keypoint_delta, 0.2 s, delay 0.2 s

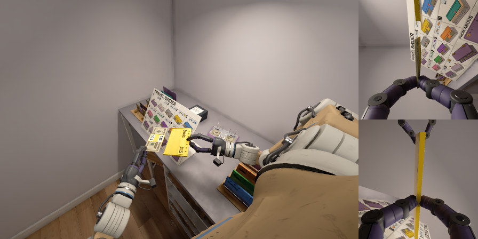R 45 439 391, -95 3 31, 0 -100 8, 0, tips 0 -8 144, 0 7 146. L -140 440 342, 16 2 99, 4 100 -3, 0, tips 0 6 145, 0 -6 146. Base. Head -40 39. Camera 670, 0 63 77, 100 0 0

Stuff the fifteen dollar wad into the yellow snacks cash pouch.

R477505503499490497500490497t500528482i500459467 L500500500t500472482i500543465 B500500500 E501500
